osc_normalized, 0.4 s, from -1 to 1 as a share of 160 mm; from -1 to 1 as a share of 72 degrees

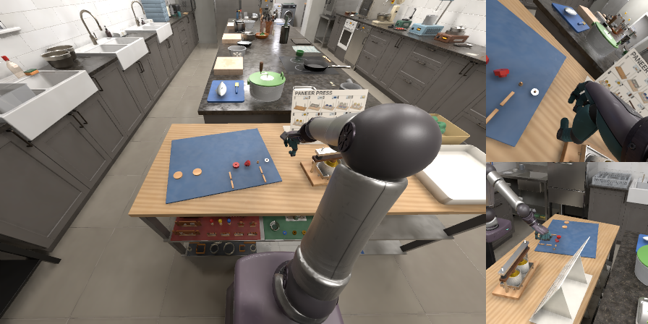R 579 -64 972, -1 0 -100, 98 19 -1, 20, tips 17 22 106, 17 71 107, 6 43 74, -10 40 66, -21 39 60. Base. Head 0 48. Camera 21 153 1511, 67 0 -74, 0 -100 0

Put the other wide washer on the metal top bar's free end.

[0.140, 0.373, -0.320, 0.004, 0.003, 0.110, 0.57, 0.000, 0.000, 0.000, 0.000, 0.000, 0.000, 0.000, 0.000, 0.000, 0.000, 0.000, 0.000, 0.000, 0.000, 0.000, 0.000, 0.000, 0.000, 0.000, 0.000]
